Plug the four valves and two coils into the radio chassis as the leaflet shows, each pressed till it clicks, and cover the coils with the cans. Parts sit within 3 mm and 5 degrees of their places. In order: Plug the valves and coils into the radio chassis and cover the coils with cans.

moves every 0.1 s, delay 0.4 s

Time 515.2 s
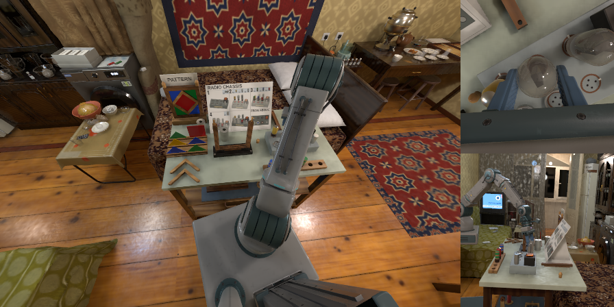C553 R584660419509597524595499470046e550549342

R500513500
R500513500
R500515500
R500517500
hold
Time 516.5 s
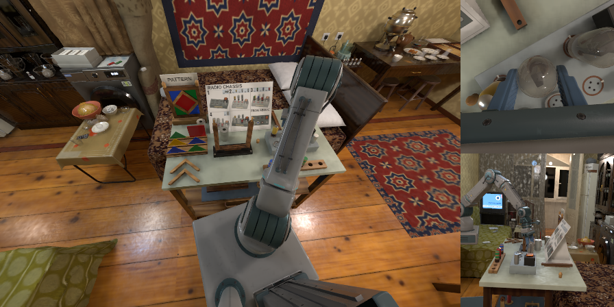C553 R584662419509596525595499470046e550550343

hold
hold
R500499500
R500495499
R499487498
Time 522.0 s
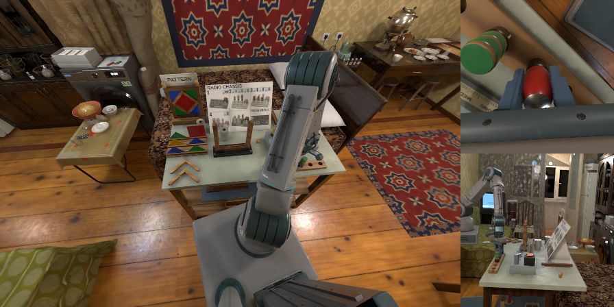C554 R583679364500600500441500420030e543544339

R510494518500461500500
R510496518500460500500
R509496517500460500500
R509496518500460500500
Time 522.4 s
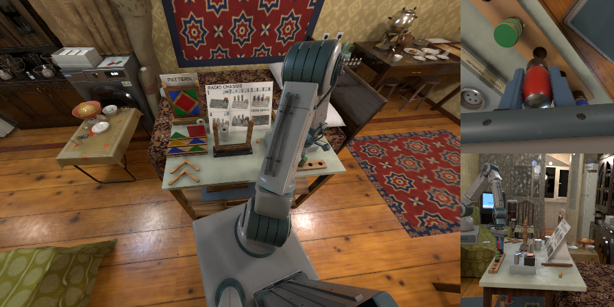C553 R584667366500600500456500410030e541539335

R509496518500460500500
R509496517500460500500
R510496517501460500500
R510496517501460500500
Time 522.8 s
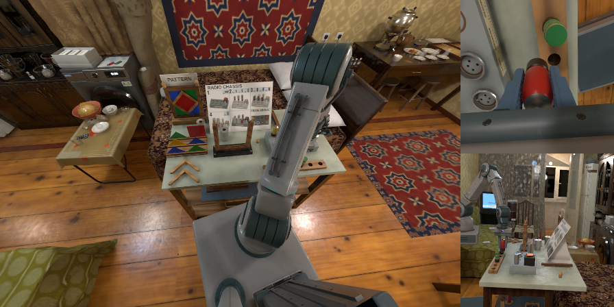C553 R588665373500600500512500401030e546540334

R510496518500461499500
R509496518500461499500
R509497518500460500500
R509496517500460500500
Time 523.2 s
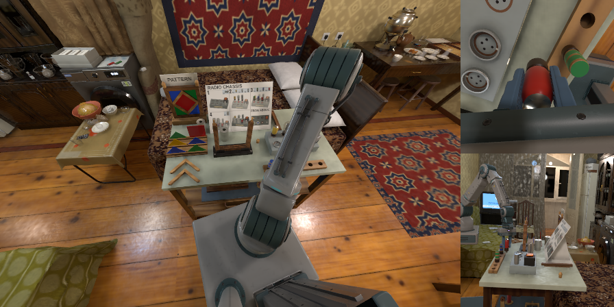C553 R593664382500600500569500428030e554543333

R509496517500460500500
R509496517500460499500
R510496517500460499500
R510497517500461500500
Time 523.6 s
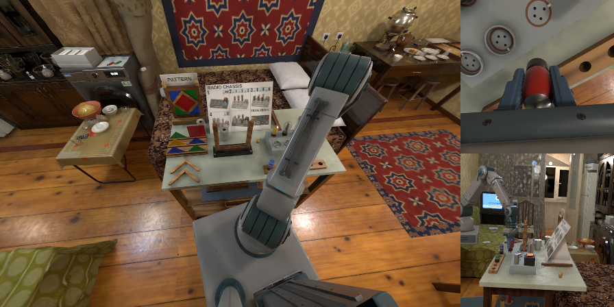C553 R596662389500600500597500477030e560546334

R509499516500464500500
R507503513500469500500
R504511509500480500500
R502516504500490500500
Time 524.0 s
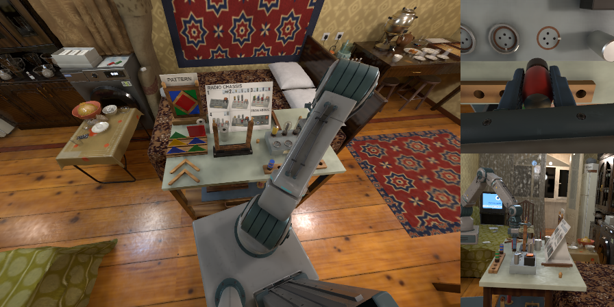C553 R600661395500600500596500527030e564549334

R500513501
R500505500
hold
R500500500
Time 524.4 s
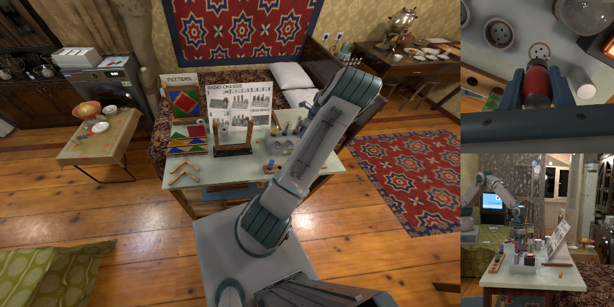C553 R603662401500600499576500564030e570554336

hold
R500503501
R500507502
R500509502
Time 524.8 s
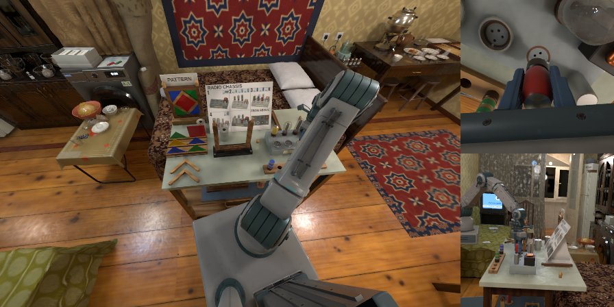C554 R603666401500600500575500567030e571556337

R500508501
R500507500
R500507500
R500506500500499500500
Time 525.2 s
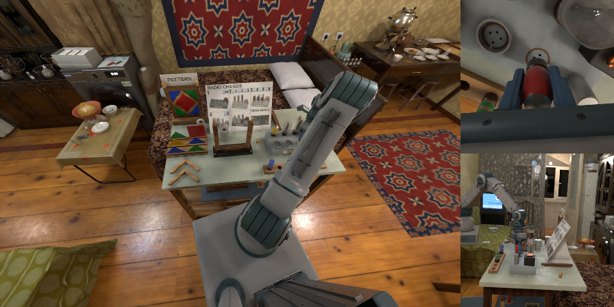C554 R603668402500600499575501567030e571557337

R500504499
hold
hold
R500508500
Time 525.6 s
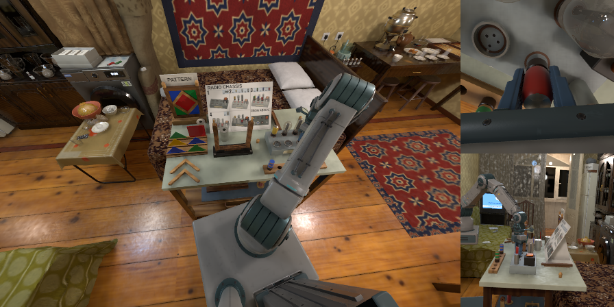C553 R603670402500600500575500567030e572559339

R500511500
R500515500
R501518500500501500500
R501521500
R501523500
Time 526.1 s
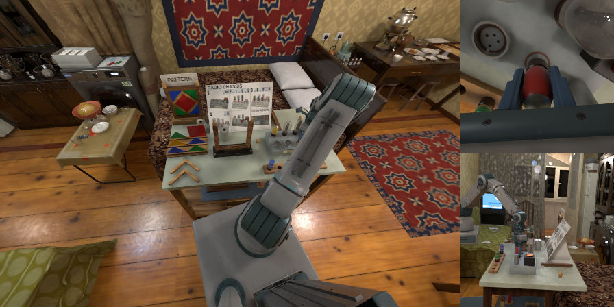C553 R603670402500600500574500567030e572559339

R501524500
R500523500
R500520500
R500516500
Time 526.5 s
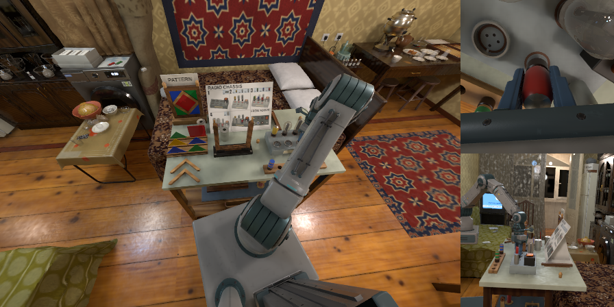C553 R604670403500600500574500568030e573560340

R501513500
R501510499
hold
hold
R500507500500500500500
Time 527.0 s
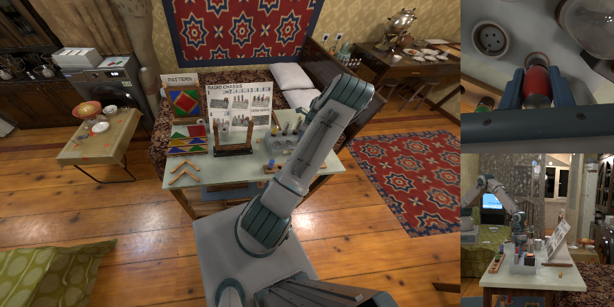C553 R603670403501600500574499568030e572559340

R500505500500499500500
R500505500499498500500
R501504500500497500500
R501503500500498500500
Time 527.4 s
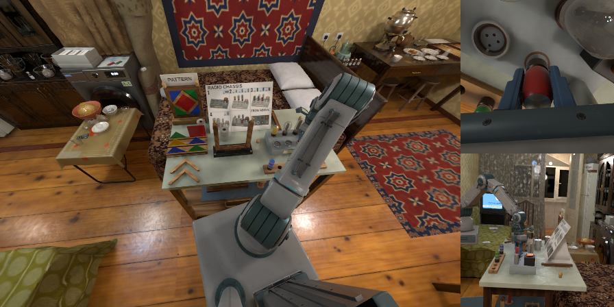C553 R603670402500600500574499568030e572559339

hold
hold
R500506500
R500509499
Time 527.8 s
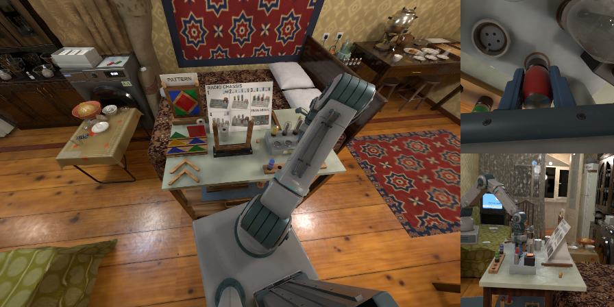C553 R603671402500600500571500570030e572559339

R500512500
R501513500
R501515500
R501516500
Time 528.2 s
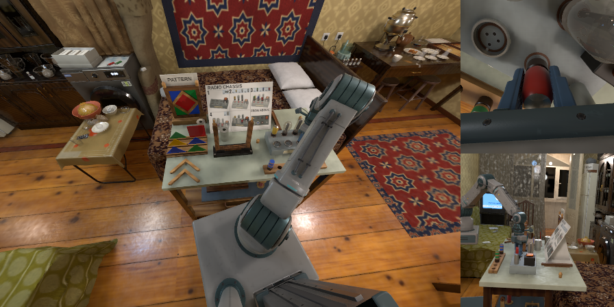C553 R603672402500600500571500570030e572559339

R501513499
R501512499
R501509499
R500505499
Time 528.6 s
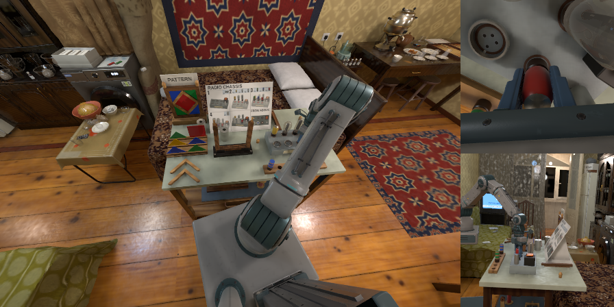C553 R603673402500600500571500570030e573561340

R500502499
R500499499
hold
hold
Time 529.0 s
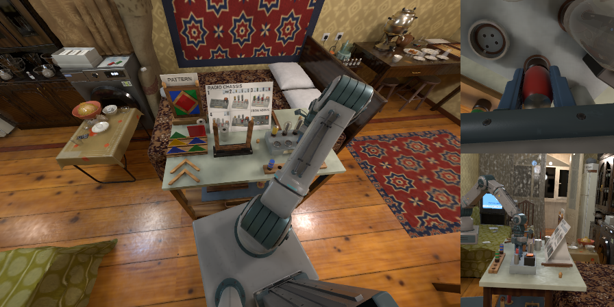C553 R603673402500600500571500570030e573561340

R501499500500500500510
hold
hold
hold
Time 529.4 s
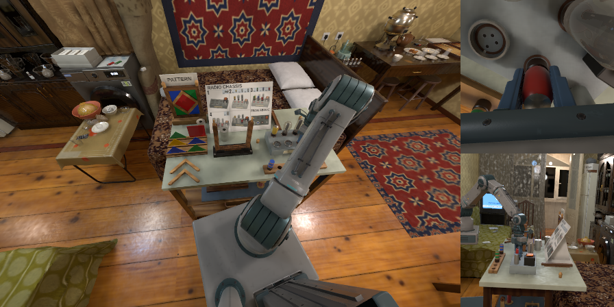C554 R603673402500600500571500570030e572560339

R499498500
R499491500
R499480500
R500465499
R498455497
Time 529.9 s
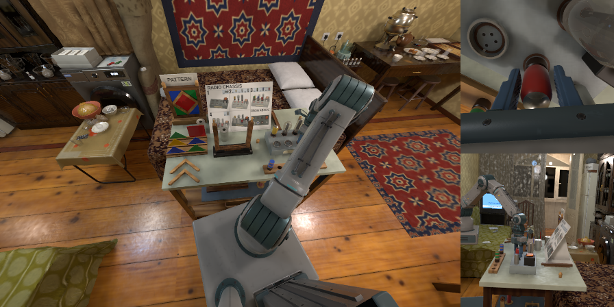C553 R603673402500600500571500570040e572560339

R486461487500501500500
R472476475e484469476
R462494464500502501500
R458505459500503501505
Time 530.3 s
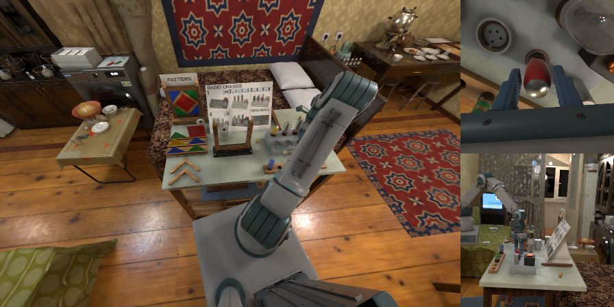C554 R603665402500600500571500570040e571556337

R456511457499503500500
R454512458499503500500
R454512457500503500500
R455512457500503501500
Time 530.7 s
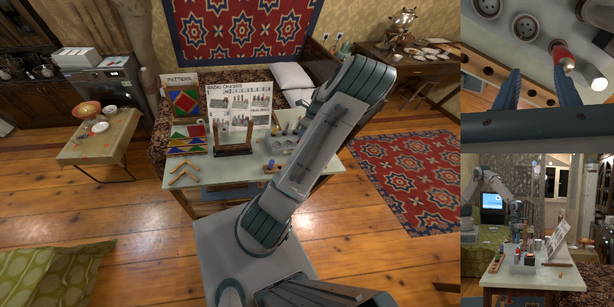C553 R591654391500600501573500569040e562541325

R458511460500502501500
R462510464499502501500
R470508472499502500500
R479505481
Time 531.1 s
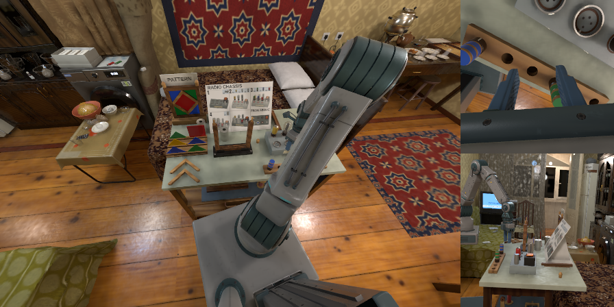C553 R575659375501600500575499566045e555534320

R490503490
hold
hold
hold
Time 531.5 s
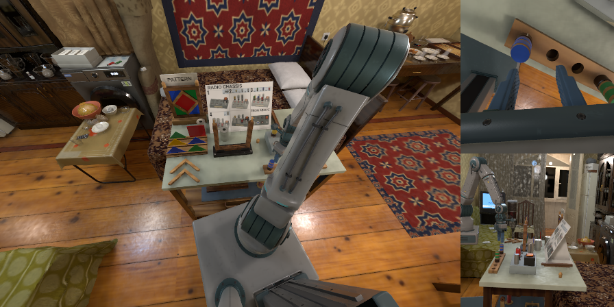C553 R559663360500600500577500563045e547529315

R498506502
R497513503
R496521505
R496526506
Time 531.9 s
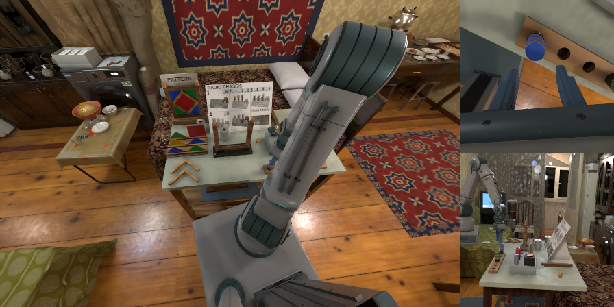C553 R557663357500600500578500563045e545528315

R495528506
R495528507
R496523505
R496517504
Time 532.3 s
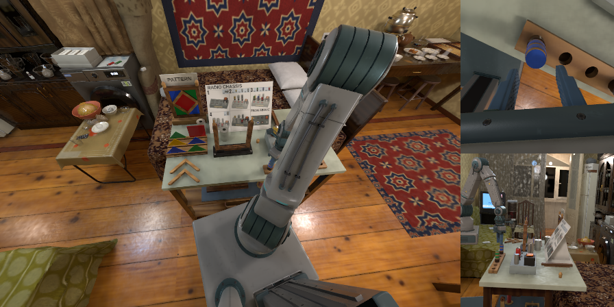C553 R556668359500600500578500563045e547531319

R498508502
R499503501
hold
R500500500500501500460
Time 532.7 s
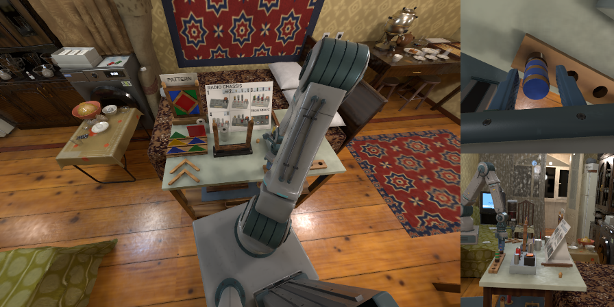C554 R554679361500600500578500563045e548538330

R500500500500501500460
R500500500500500500461
hold
hold
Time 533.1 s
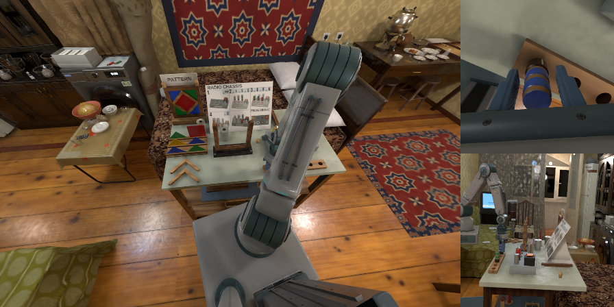C553 R553682362500600500578500563045e548540333

hold
hold
R500491500
R501481500500501500500
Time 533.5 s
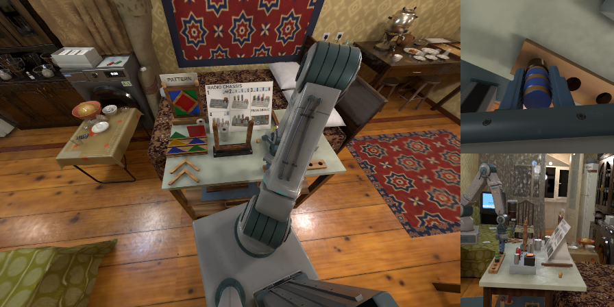C553 R553681362500600500578500563026e548540333

R503473503501508501500
R505473506500516501500
R509480511500526500500
R512489514500533500500
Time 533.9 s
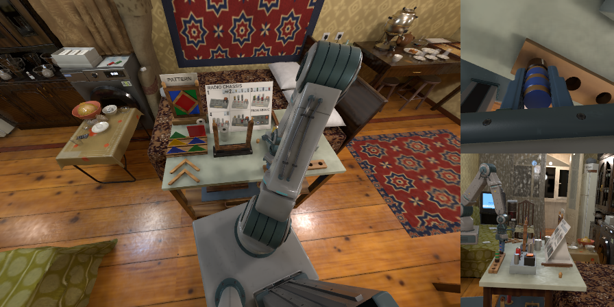C554 R553679362500600500578500563026e547537329

R514495516500538500500
R514496516500539500500
R514495516500538500500
R514495516500538500500
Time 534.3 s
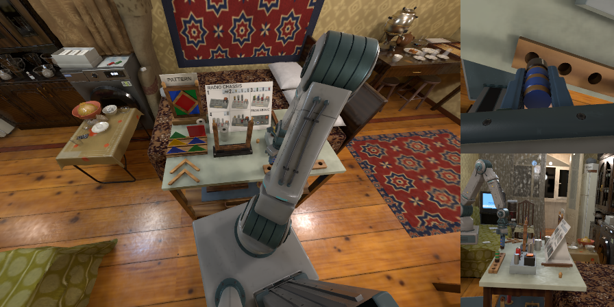C553 R555670364500600500589500545026e546533325

R514495516501539500500
R514495516501539500500
R514495516500538500500
R514495516500538500500
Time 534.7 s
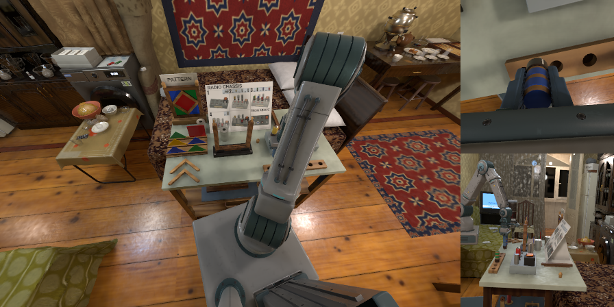C553 R561668371500600500600500492026e543535327

R513495516500538500500
R513495516500539500500
R514495516501539500500
R514495516501539500500
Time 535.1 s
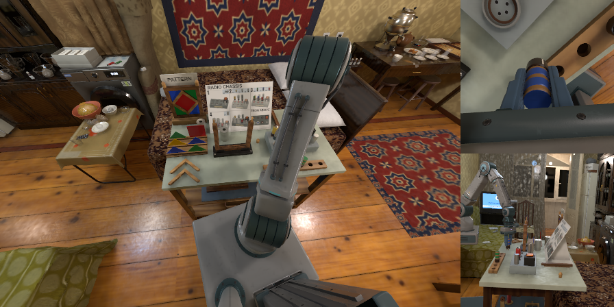C553 R568666378500600500576500435026e540537333

R514495516500538500500
R513495516500538501500
R514495516500538500500
R514495516500539500500
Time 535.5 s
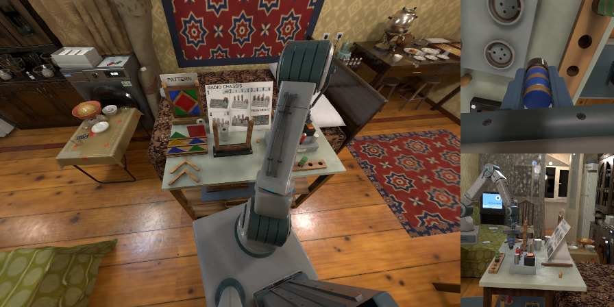C554 R573664385501600501530500405026e536541338

R513495516501539500500
R513496516501538500500
R513499514500534500500
R511503512500529500500
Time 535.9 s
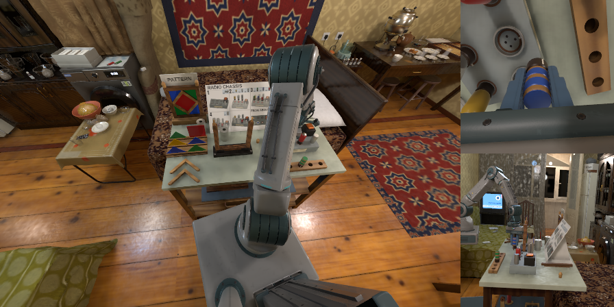C553 R578662390500600500482500402026e534544342

R506511507500519500500
R503515503500509500500
R501512501
hold
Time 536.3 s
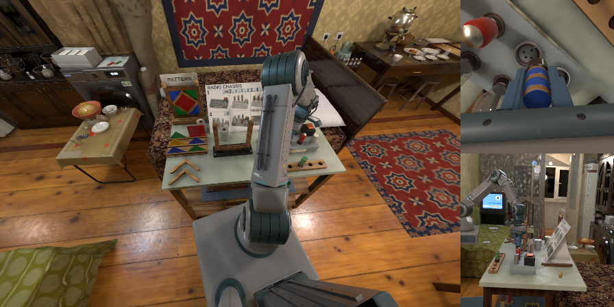C553 R585661398501600500430500428026e532552349

hold
R499500499
R500501500
R500504500
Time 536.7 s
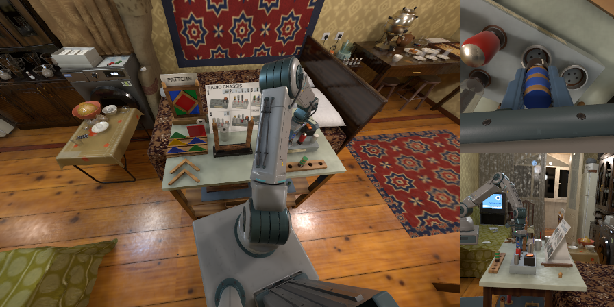C554 R586665399500600499422500438026e532555352

R501507500
R501509499
R501509499501500500500
R500508500
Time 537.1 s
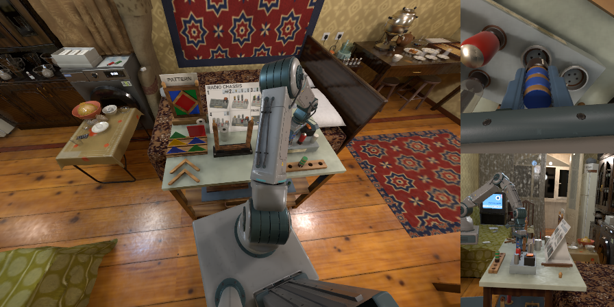C553 R586666399501600500422500437026e532555352

R500506500
R500505500
R499505499
hold
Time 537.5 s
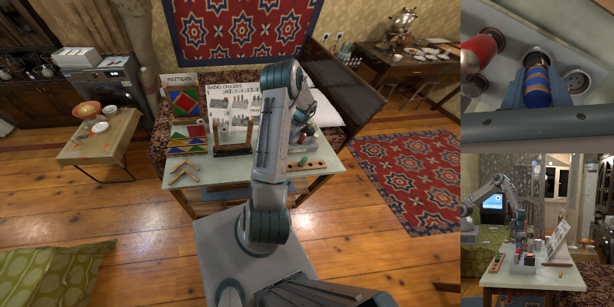C553 R586670399500600500422501437026e534556353

hold
hold
R500507500
R500511500
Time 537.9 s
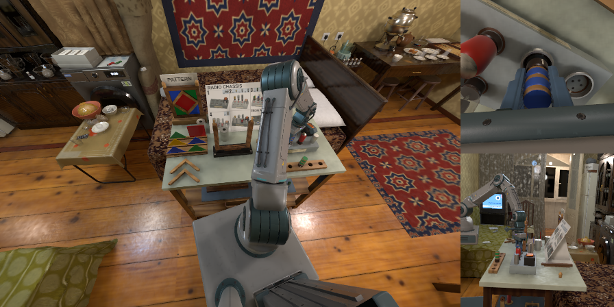C553 R586671399501600501422501437026e534557354

R500512499
R499513499
R499515499
R499516500
hold
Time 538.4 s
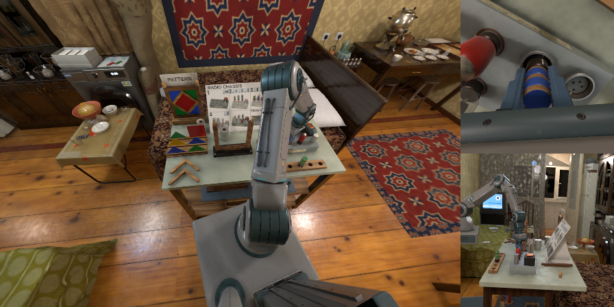C553 R586672399500600501422501437026e534558354

hold
R499510499
R499506499
R499503499
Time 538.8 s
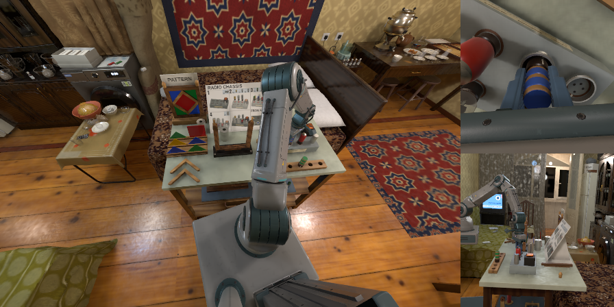C553 R586673400501600501422501437026e535558355

R499501499
R499500499
hold
hold
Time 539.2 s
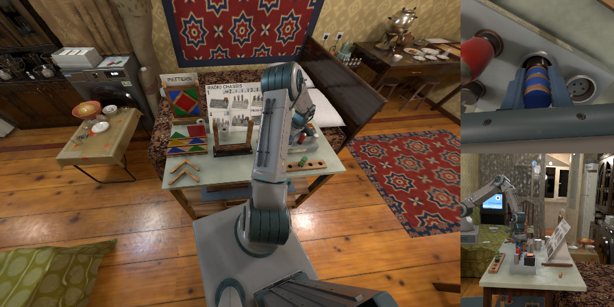C553 R586673399501600501422501437026e534558355

R500500499500500500513
hold
hold
hold
R499496500
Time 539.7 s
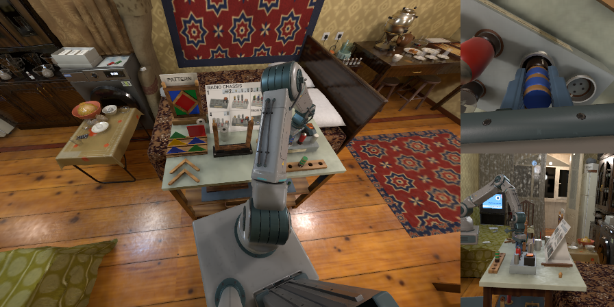C554 R586673399501600500422501437026e534558354

R499489500
R500477500
R500466500
R502463495500504500500
R506469486499512501500
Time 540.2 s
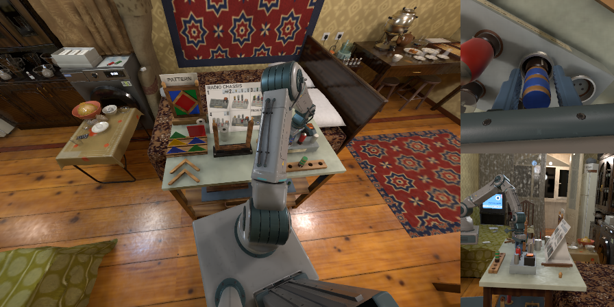C554 R586673399501600500422501437039e534558354

R512484475499521501500
R516500466500529501500
R518511462500533500506
R518513462500532500500
